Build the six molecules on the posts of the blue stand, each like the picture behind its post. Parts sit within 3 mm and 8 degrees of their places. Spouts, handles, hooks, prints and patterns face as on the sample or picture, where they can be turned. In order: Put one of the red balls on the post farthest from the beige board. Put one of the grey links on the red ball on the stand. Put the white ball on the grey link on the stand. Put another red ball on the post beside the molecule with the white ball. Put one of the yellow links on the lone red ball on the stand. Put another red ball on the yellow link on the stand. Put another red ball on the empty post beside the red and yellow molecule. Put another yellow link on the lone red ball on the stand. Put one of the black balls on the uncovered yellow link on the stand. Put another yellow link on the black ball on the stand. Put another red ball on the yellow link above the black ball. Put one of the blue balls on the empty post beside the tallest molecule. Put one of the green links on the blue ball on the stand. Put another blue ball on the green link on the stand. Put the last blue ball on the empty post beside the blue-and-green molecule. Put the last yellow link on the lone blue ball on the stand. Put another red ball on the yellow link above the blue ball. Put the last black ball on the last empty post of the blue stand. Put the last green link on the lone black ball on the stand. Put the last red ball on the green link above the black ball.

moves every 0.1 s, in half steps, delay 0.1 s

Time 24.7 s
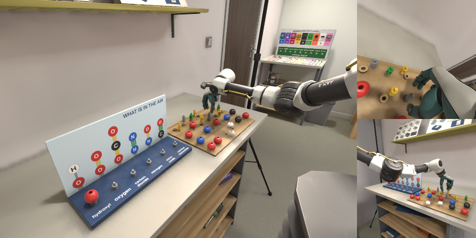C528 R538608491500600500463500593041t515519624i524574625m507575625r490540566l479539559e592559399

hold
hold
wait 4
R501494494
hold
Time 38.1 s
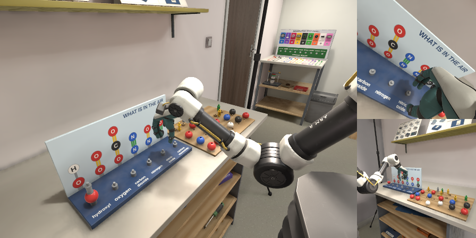C528 R484595402500600500428500570042t515518625i524575625m506576625r490540566l478539560e561588353

R554504546502542499500
R554504546502542499500
R552504545500540500500
R554504544500540500500
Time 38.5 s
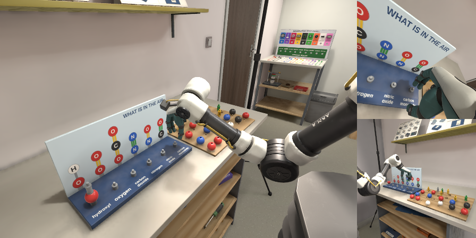C528 R495597412500600500450500587042t515518625i524575625m506576625r490540566l478539560e568589359

R555506545502540499500
R555506545502540499500
R555506545500540500500
R555504545500540500500
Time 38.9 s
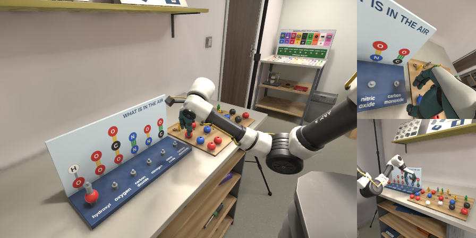C528 R505598421500600500475500597042t515518625i524575625m506576625r490540566l478539560e575588365

R557506547499540498500
R558506548500540497500
R558506551502540499500
R560506551502540499500
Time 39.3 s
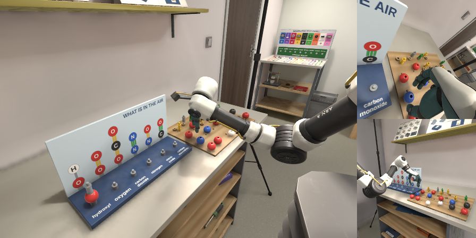C528 R516600431500600500502500600042t515518625i524575625m506576625r490540566l478539560e581585373

R562506553500540500500
R566506555500540500500
R567506556500540500500
R572508560502540499500
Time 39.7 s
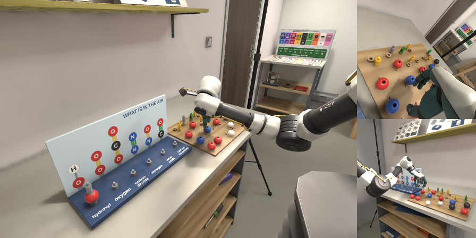C528 R528602442500600500529501596042t515518625i524575625m506576625r490540566l478539560e588580381

R575508566502540499500
R581508570500540500500
R587508574500538500500
R589508574500532500500
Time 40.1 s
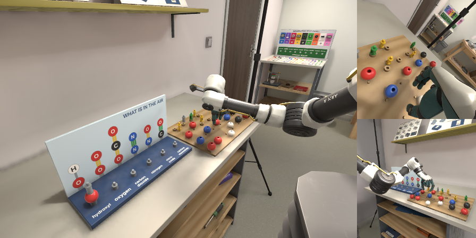C528 R543604455500600500553501585042t515518625i524575625m506576625r490540566l478539560e596572389

R584510568500526500500
R573506557502516499500
R560506544
R543504530
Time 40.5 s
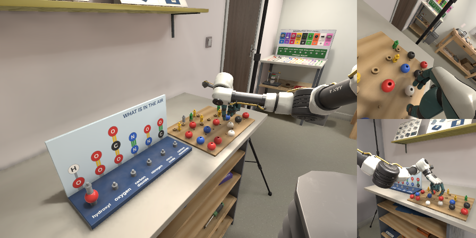C528 R557607467500600499565501576042t515518625i524575625m506576625r490540566l478539560e605562396

R530502517500500500500
R515500506
hold
R500498497
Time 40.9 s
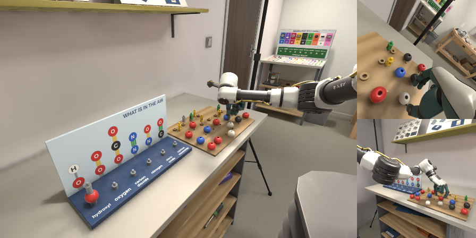C528 R564608472500600499566500575042t515518625i524575625m506576625r490540566l478539560e609557399

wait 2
R502512499
R500528500
R502542499
R499544498
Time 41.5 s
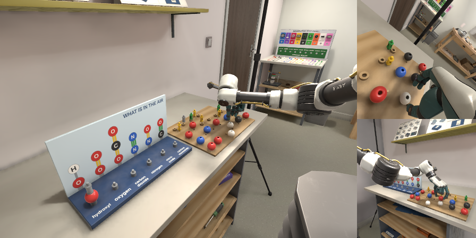C528 R564611472500600499566500575042t515518625i524575625m506576625r490540566l478539560e608560397

R500542497
R500536497
R500524497
R500514497
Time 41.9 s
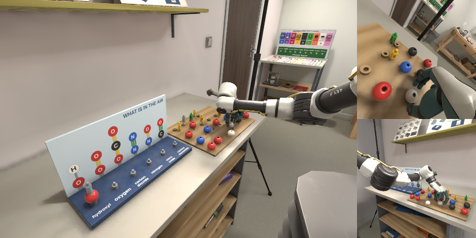C528 R564619472500600499566500575042t515518625i524575625m506576625r490540566l478539560e605566394

hold
hold
hold
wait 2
Rt500512500i500489500m500488500
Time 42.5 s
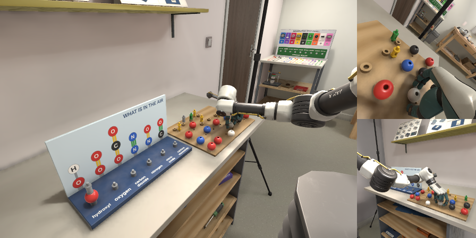C528 R564622472500600500566500575042t515518625i524575625m506576625r490540566l478539560e604567393

hold
Rt500511500i500489500m500489500
Rt501508497i499498499m500498498r500500499l501501499
Rt502520493i498494497m499494496r500500497l501501497
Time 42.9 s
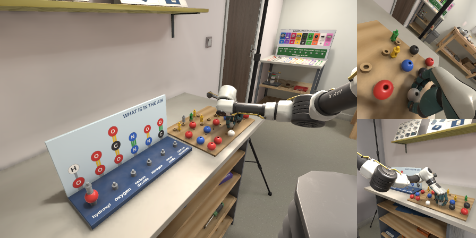C528 R564622472500600500566500575028t515525625i524568626m507567626r490540566l478539560e604567393

Rt503531488i498489496m499489494
R500490497i498486496r500500497l501500497
R500478497i498484496m500486495r500500497l501500498
R495468494l500500498
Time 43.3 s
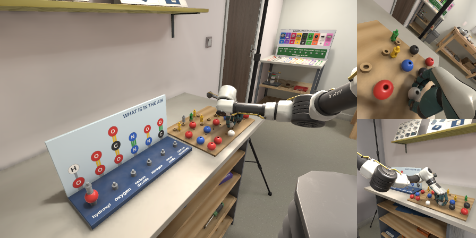C528 R564622472500600499566500575025t515529624i523569625m506568624r490540563l479540557e604567393

R486466486r500500497l500500498
R469468469500496500500l500500498
R451470453500490500500r500501497l500501498
R432476437500482500500
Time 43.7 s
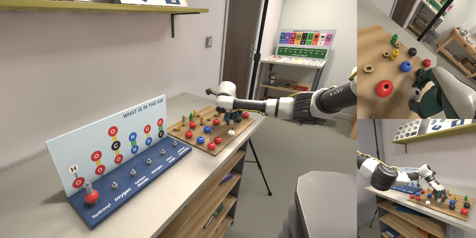C528 R562616470500600500565500576025t515528624i523568625m506567625r490540560l479540554e605565394

R419478427500474500500r500501498l500501498
R415480422500466500500
R416480424500462500500r500501498l500501498
R422482427500460500500
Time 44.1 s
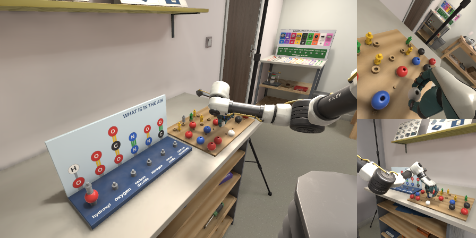C528 R547612457500600500552500585025t515528624i523568625m506567625r490541558l478541552e602571389

R427484433500462500500
R429486436498460501500
R433486441498460501500
R437486443500460500500
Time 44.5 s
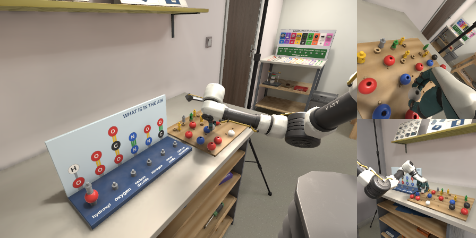C528 R533609443500600500528500596025t515528624i523568625m506567625r490542556l478542551e595579382

R441486445500460500500
R443488446501460502500
R444488448501460502500
R445488449500460500500
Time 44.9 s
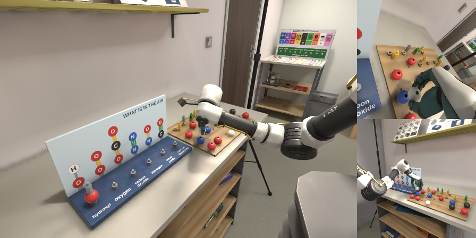C528 R521607433500600500501500600025t515528624i523568625m506567625r490542556l478542551e590585374

R445488449500460500500
R447488451498460501500t501527490i499484495r499501499
R448488449498462501500
R448488449500460500500
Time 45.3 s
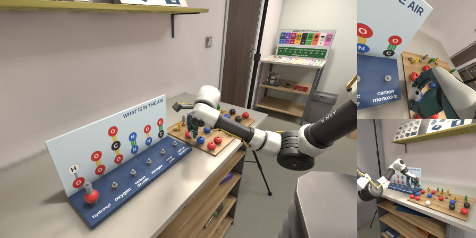C528 R510606423500600500475500597025t515528624i523568625m506567625r490542556l478542551e584588368

R448488449500460500500
R449490451500460500500
R448488452498460501500
R449488454500460500500
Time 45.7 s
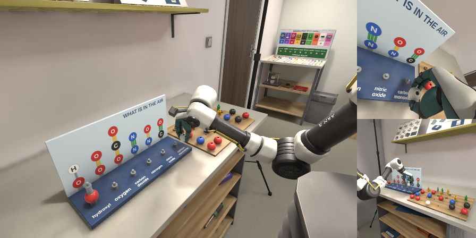C528 R500604414501600500450500587024t513528624i525567625m507568625r489543556l478542551e577590361

R448488452501460502500
R449490451501462502500t504527490
R448490449498462501500
R448488449498460501500
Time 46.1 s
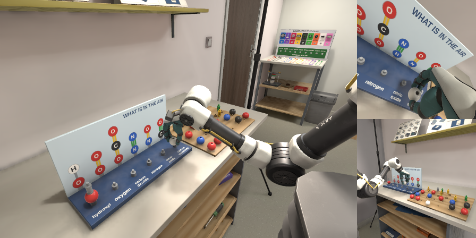C528 R491602407500600501431500573024t513528624i525567625m507568625r489543556l478542551e571590356

R448488449500460500500
R447488448500460500500
R444488448500460500500
R443486446500460500500
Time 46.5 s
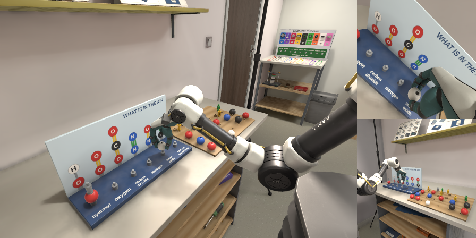C528 R479601396500600500413500549025t514528624i525568625m507567625r489543556l478542551e563589351

R441486445498460501500
R440486443498462501500
R439486441500462500500t505528490
R435486437501460502500
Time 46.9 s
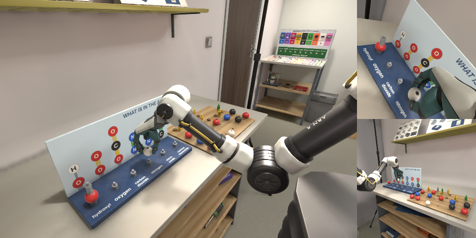C528 R468599386500600500403500524025t514528624i525568625m507567625r489543556l478542551e553586347

R430486433501460502500
R423486429498460501500
R419484424500462500500
R416484424500466500500
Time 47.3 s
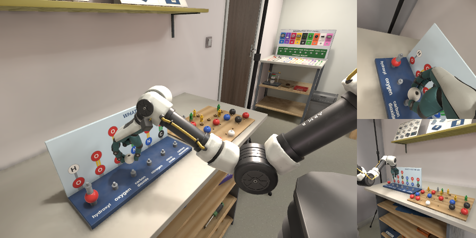C528 R454597373500600500400500497025t515528624i525568625m507567625r489543556l478542551e542579341

R416484424501470502500
R426486432500480503500
R437490443500490503500
R453494458
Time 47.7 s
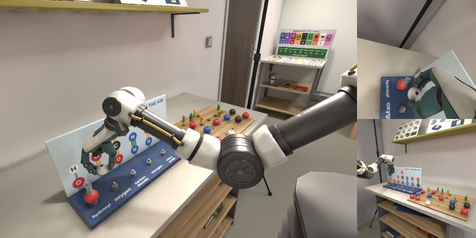C528 R438595359500600500403500477025t516528624i525568625m507567625r489543556l478542551e530568336

R466496471
R480498482
R492498491500500500500
hold
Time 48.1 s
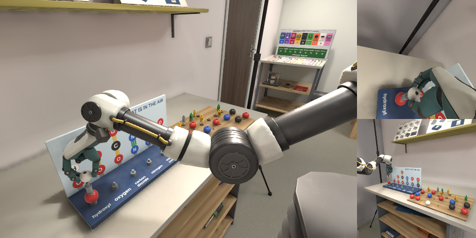C528 R430595353500600500403500476025t516528624i525568625m507567625r489543556l478542551e525562333

hold
hold
R503504497
R504510499
R504514499
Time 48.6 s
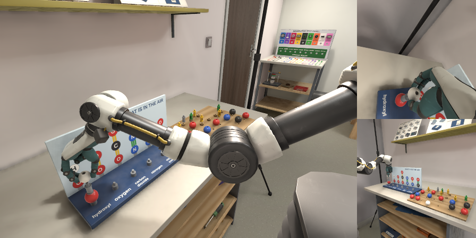C528 R430595353500600500403500476025t516528624i525568625m507567625r489543556l478542551e525562333

R502512499
R500510497
R500508497
R502506499
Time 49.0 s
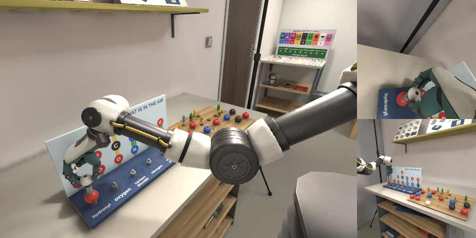C528 R430598353500600500403500476024t516528624i525568625m507567625r489543556l478542551e525563333

hold
hold
hold
R503510497
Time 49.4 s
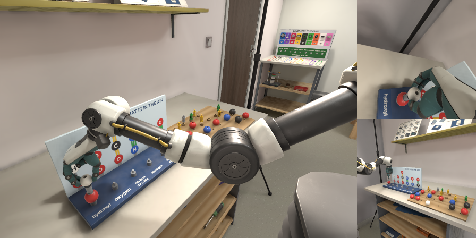C528 R430598353500600500403500476024t516528624i525568625m507567625r489543556l478542551e525563333

R504516499
R506524498
R506526498
R504524499t502527490i497484495m499488496
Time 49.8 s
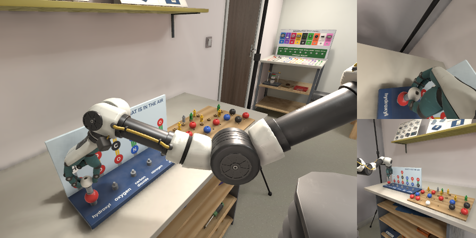C528 R430600353499600500403499476024t516528624i525567625m507567624r489543556l478542551e526563333

hold
R504508499
R503496497
R503494497
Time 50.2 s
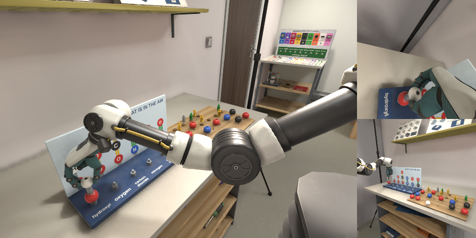C528 R430601353499600500403499476024t515528624i524567625m506566624r489543556l478542551e526563334

R503494497
hold
hold
hold
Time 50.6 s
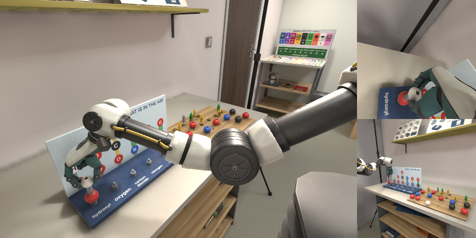C528 R430600353500600500403500476024t515528624i524567625m506566625r489543556l478542551e526563333

hold
hold
Rt501514496i499492498m500494498
R502494499t500499500i500499500m500499500
Rt500498500i500502500m500502500
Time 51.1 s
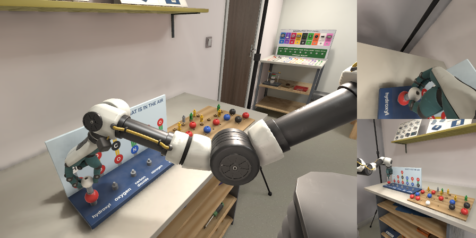C528 R430600353500600500403500476024t515528624i524567625m506566625r489543556l478542551e526563333

R502490499t500497500i500504500m500504500
R500482497t500490500i500511500m500511500r500499502l500499501
R502468499t500488500i500511500m500511500r500498506l501497503
R506458501t500492500i500506500m500507500r500499504l501498505
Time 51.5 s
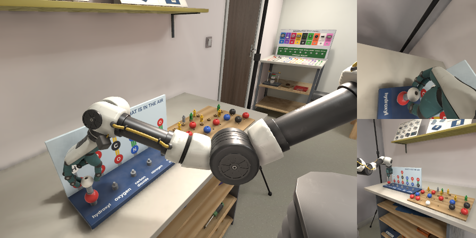C528 R430599353500600500403500476039t515520624i524575625m506574625r490542557l478541551e526563333

R512454511r500499503
R528458531500502500500r500499505l500500502
R546464556500504500500l500501503
R564476574500508500500r500500504
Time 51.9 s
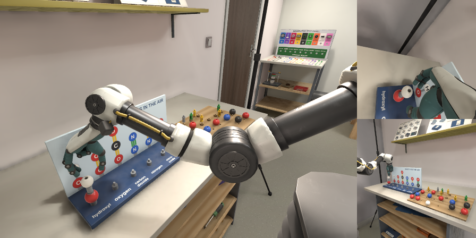C528 R433591357500600500403500477049t514515624i524578625m506578625r490540563l478539556e526563335

R573484585500512500500l500500503
R578494589500514500500r500500501
R579498590500516500500
R580504587502518499500l501500501
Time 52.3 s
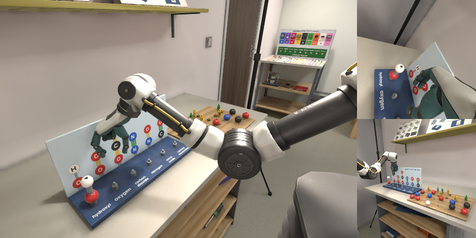C528 R447589374499600500401499484049t514515624i524578625m506578625r490540566l478539559e533570344

R580508587500520497500
R580512587499520498500
R579512590500520500500
R579514590500522500500
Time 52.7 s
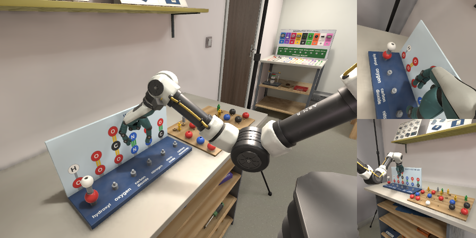C528 R463591392500600500400500498049t514515624i524578625m506578625r490540566l479540560e546577357

R578514589500522500500
R577516587500522500500
R575516588500522500500
R577518590500522500500
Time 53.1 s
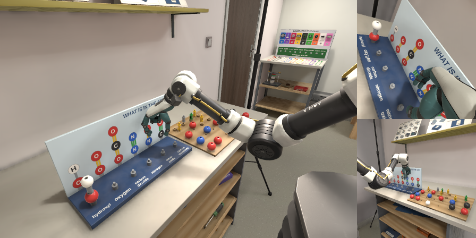C528 R478594410500600500401500512049t514515624i524578625m506578625r490540566l479540560e562579371

R575518591500522500500
R573518592502522499500
R572520594502522499500
R570520595500520500500
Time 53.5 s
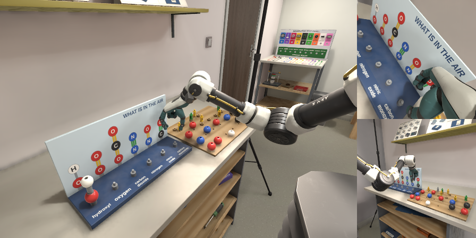C528 R492599428500600500404500527049t514515624i524578625m506578625r490540566l479540560e580576384

R567518597500518500500
R565516602501516502500
R561518600501516502500
R557518598502514499500
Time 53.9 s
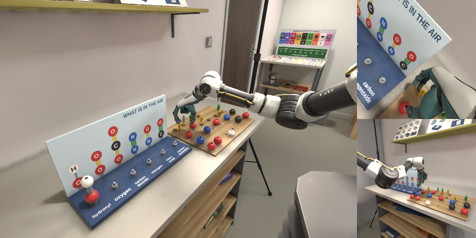C528 R505603448500600500407500538049t514515624i524578625m506578625r490540566l479540560e592567393

R548516593502510499500
R535512580
R525510568501502502500
R514506548
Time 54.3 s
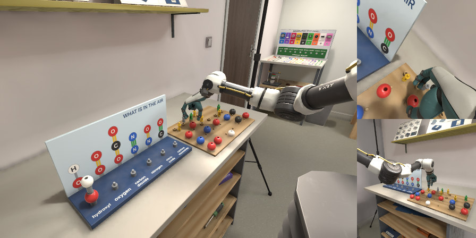C528 R513607465500600500410500543049t514515624i524578625m506578625r490540566l479540560e592562397

R505504532
R500500513
hold
hold
